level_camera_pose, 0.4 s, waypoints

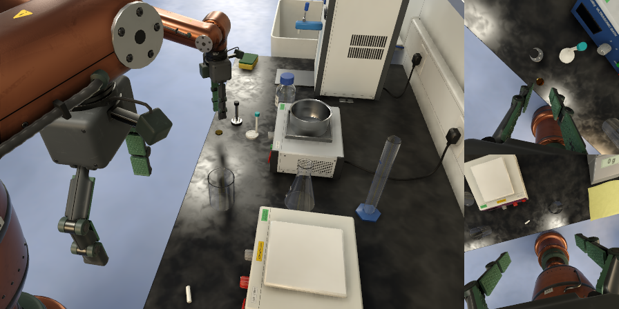R -150 366 308, 0 100 0, -17 0 -99, 138. L -50 645 971, 1 100 1, 36 0 -93, 40. Camera 745, -1 65 76, 100 1 0
R463592327500600500483500401138 L487661493501600501536500407040

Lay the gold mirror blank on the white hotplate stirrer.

L486670493500600500536500407040
